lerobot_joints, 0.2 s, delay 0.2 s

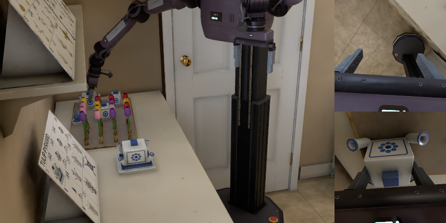R joints 40 71 -100 38 -17 23 119, 326 -756 62, 24 -17 -96, 60 80 1, 78. L joints -25 131 28 109 -73 33 133, 445 333 453, 0 0 -100, 0 -100 0, 110. Torso joints 925. Base. Camera 1561 990 852, -67 -63 -40, -67 74 -5
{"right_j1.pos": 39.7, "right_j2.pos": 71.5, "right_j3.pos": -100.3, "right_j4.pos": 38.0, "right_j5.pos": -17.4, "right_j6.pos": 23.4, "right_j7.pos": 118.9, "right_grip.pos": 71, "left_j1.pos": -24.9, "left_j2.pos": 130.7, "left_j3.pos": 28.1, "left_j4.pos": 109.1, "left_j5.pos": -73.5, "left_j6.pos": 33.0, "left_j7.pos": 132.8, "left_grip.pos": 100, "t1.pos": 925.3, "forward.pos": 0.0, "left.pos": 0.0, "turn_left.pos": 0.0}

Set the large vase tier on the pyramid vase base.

{"right_j1.pos": 45.8, "right_j2.pos": 79.4, "right_j3.pos": -99.5, "right_j4.pos": 49.0, "right_j5.pos": -23.6, "right_j6.pos": 18.4, "right_j7.pos": 115.0, "right_grip.pos": 62, "left_j1.pos": -24.6, "left_j2.pos": 130.4, "left_j3.pos": 27.9, "left_j4.pos": 109.2, "left_j5.pos": -73.6, "left_j6.pos": 32.9, "left_j7.pos": 132.6, "left_grip.pos": 100, "t1.pos": 925.4, "forward.pos": 0.0, "left.pos": 0.2, "turn_left.pos": 0.0}
